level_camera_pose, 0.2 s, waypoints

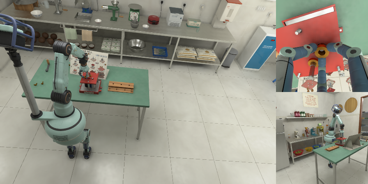R -399 1265 1347, 1 100 -1, -69 2 72, 24, tips 0 -20 146, 17 9 146, -17 10 146. Base. Camera 1437, 8 73 68, 99 -11 0
R400816587501600499431502572024t500500500i500500500m500500500 B500500500

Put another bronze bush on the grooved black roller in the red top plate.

R400818587501600499431502572008t500510495i487492493m512493494
